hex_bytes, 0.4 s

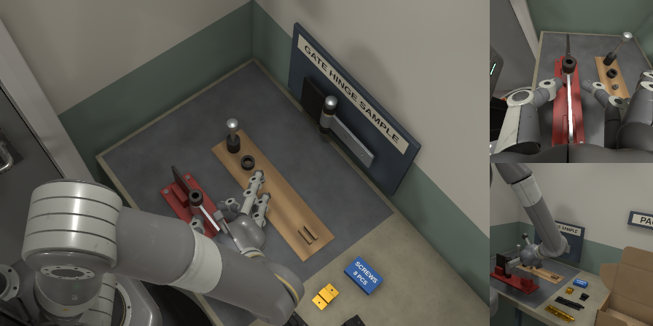R -78 1117 424, -41 57 71, 85 -5 53, 32, tips 0 -29 176, 30 121 160, 0 27 178, -30 116 164. Camera 1227, -1 90 44, 100 1 0

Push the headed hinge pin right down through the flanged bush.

A4BA337DF7F07FD825C2680080080080080E7F18008008008008107F5
